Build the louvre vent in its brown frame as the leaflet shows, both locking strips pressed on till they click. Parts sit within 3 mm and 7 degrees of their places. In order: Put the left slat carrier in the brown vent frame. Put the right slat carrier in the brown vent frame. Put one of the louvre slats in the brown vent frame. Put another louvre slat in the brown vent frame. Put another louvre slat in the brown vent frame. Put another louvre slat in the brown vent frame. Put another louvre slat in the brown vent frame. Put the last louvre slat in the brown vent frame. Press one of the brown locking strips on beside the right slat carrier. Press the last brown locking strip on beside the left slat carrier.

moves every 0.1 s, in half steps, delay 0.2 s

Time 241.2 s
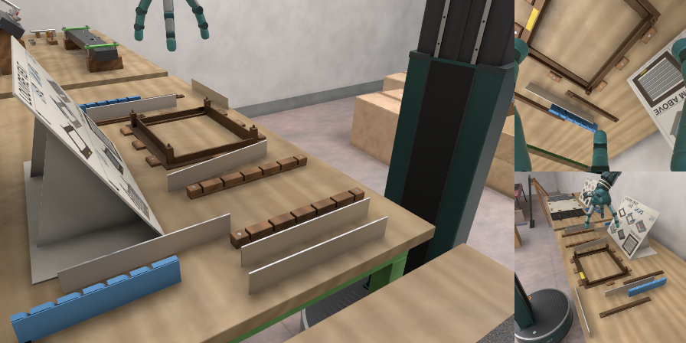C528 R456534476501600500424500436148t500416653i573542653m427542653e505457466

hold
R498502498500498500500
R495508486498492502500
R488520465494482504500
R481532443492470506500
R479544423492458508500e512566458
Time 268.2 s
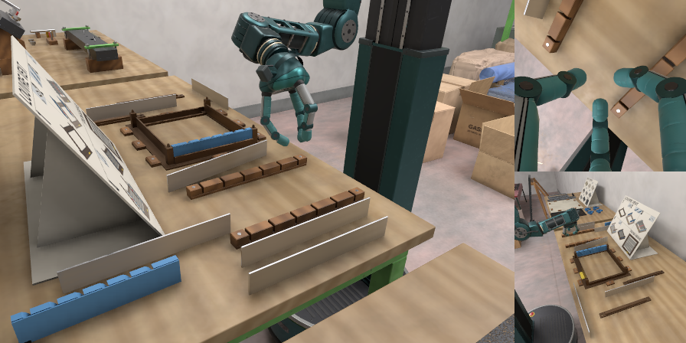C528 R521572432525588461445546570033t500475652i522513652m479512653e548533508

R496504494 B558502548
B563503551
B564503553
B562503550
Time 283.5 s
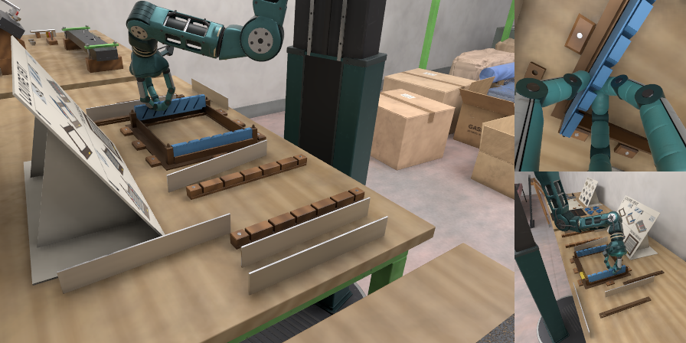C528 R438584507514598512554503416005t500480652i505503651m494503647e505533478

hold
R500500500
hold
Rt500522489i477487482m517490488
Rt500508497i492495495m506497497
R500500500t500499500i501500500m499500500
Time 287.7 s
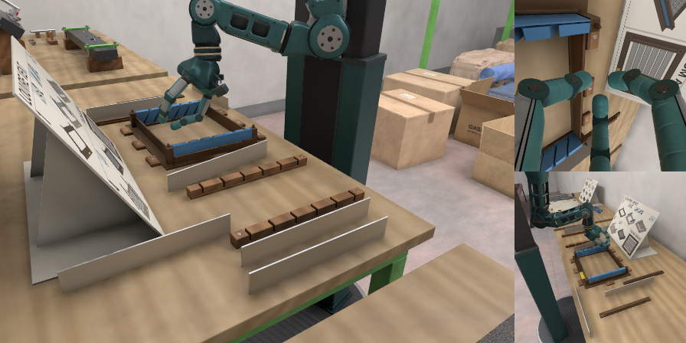C528 R454574458440575473421438503020t500481653i516509652m484509653e539532477

R543504436497558468500
R563506445502556466500
R586506462502554462500
R597506474502552460500
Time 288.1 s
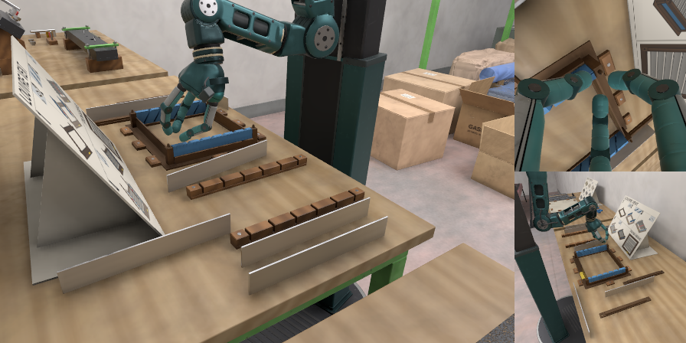C528 R462576445452588496419457539020t500481653i516509652m484509653e534533483

R581500480498546462500
R553496478491538468500
R525498483489526475500
R511502488491514482500
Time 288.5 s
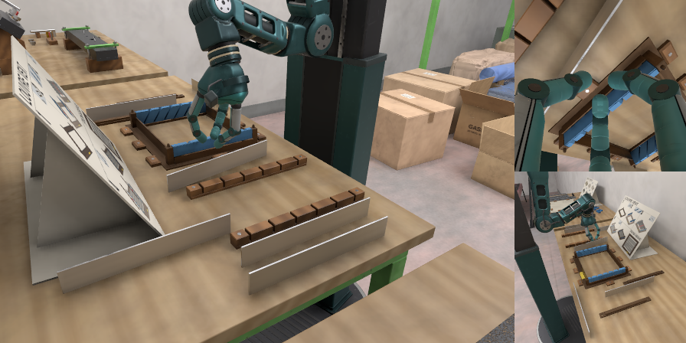C528 R481576440478597509429478566020t500481653i516509652m484509653e531533486

R502510494489506485500
R500518498486502489500
R498514502490500494500
hold
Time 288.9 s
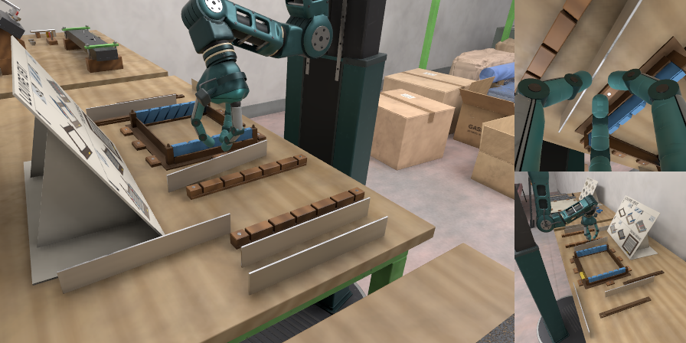C528 R484578438492600503434492574020t500481653i516509652m484509653e530533484

R500500500
hold
R500502500
R500514500500500496500
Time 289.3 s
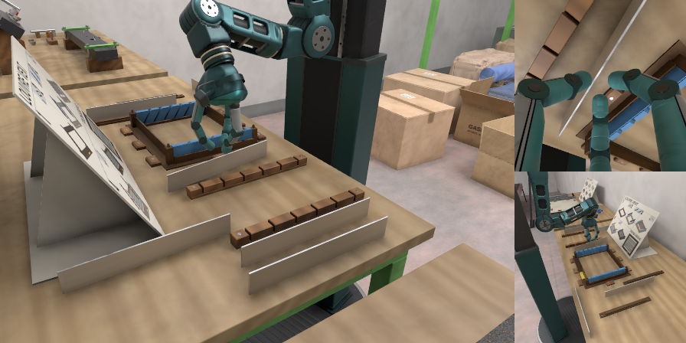C528 R484579438494600500433496574020t500481653i516509652m484509653e531533484

R500526500500500492500
R498532500500500492500
R498532500500500494500
R500520500500502496500
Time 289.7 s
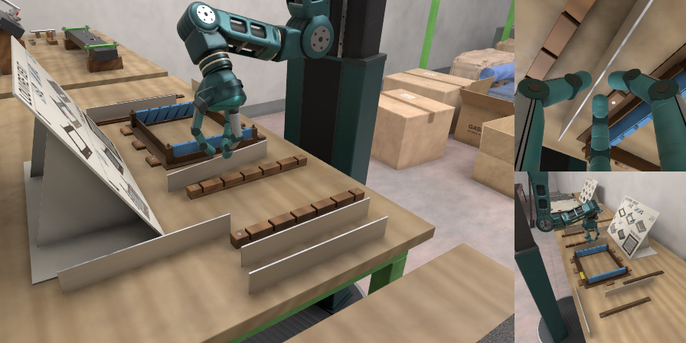C528 R484583438497600500433498574020t500481653i516509652m484509653e530533483

hold
R500500500
Rt500503500i498499500m503498500
Rt500505500i496498500m505497500
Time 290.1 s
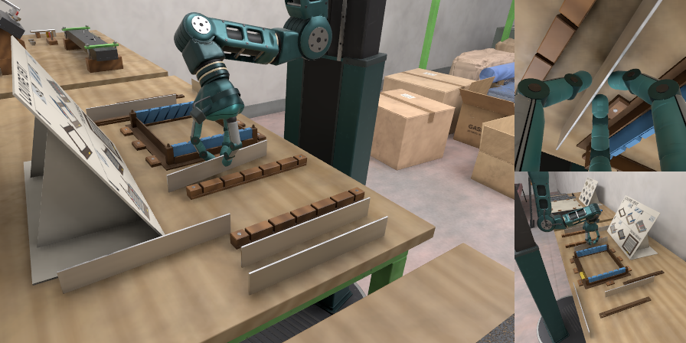C528 R484586438500600501434500575020t500481653i516509652m484509653e530534482

Rt500505500
Rt500505500i496498500m505497500
Rt500505500i496498500m505497500
Rt500505500i496498500m505497500
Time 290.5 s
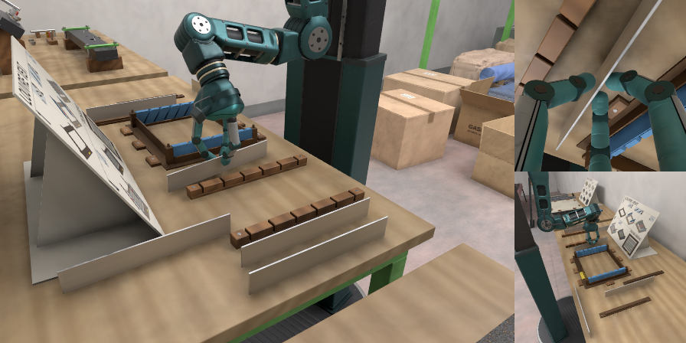C528 R483586438500600501434499575013t500485653i513508652m488507653e529534482

Rt500501500i496497500m505497500
Ri495497500m506497499
Rt500507496i494496496m509495495
Rt500519490i483490487m519489485
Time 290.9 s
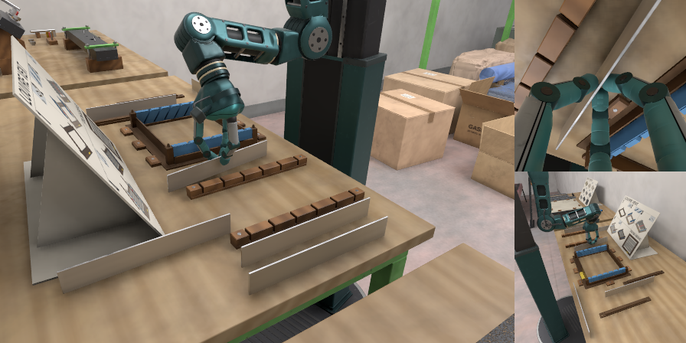C528 R484586438500600500434499575005t500488653i509505653m492505654e529534482

Rt500528483i472484476m529483474
Rt500529481i471483474m530482472
hold
Rm529483473
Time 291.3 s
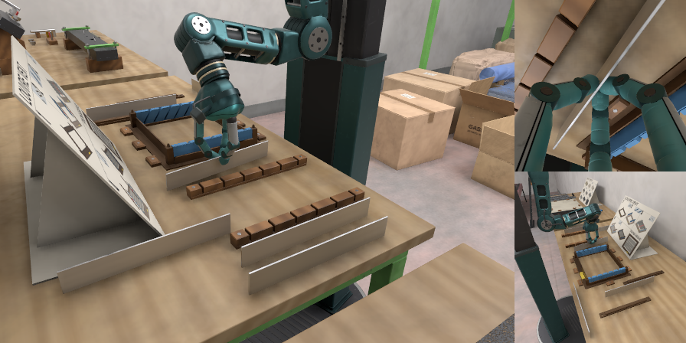C528 R483586438500600501434499575000t500490652i506503651m495503652e529534482

Rt500527482m529483473
Rm529482474
hold
R500496500
R500482500502500502500
R500464500504500508500m528482474
R502448498509500520500m528482474
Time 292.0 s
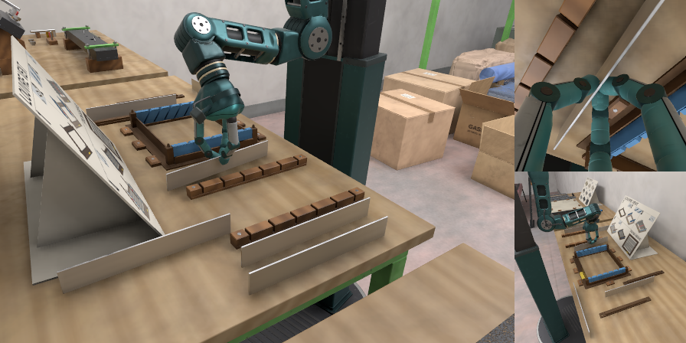C528 R484586438500600501434499575000t500490652i506503651m495503652e529534482

R502440500515502527500m528482474
R496444510507512518500m528482474
R485460523492524504500m528482474
R472478539478540493500m528482474
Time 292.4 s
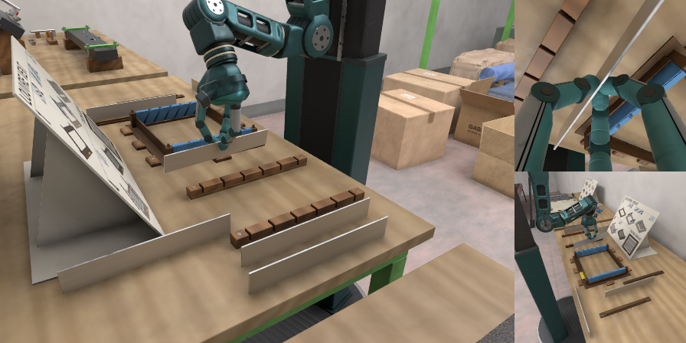C528 R483576438487599507435486575000t500490652i506503651m495503652e530533485

R462492548472550489500m528482474
R458498554471556487500m528482474
R461500558468556489500m528482474
R465498560468558493500t501528481m528481474
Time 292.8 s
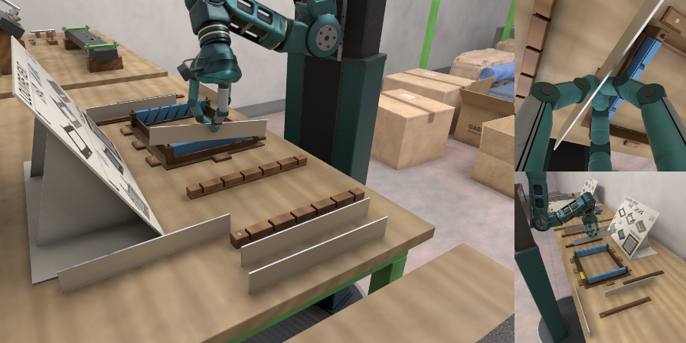C528 R478570445490600498457498590000t500490652i506503651m495503652e535533482

R469498565470560497500t501528481m528481474
R473500565474562503500t501528481m527481474
R477502563476562507500t501528481m527481474
R477504563476564507500t501528481m527481474
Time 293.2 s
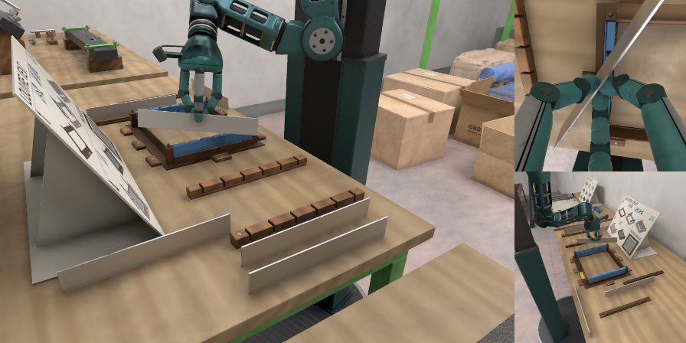C528 R470570457492597477498523597000t500490652i506503651m495503652e537532472

R475506561476564509500t501528481m527481474
R471508561478564509500t501528481m527481474
R471510559478562507500t501528481m527481475
R469512555480558507500t501528481m527481475
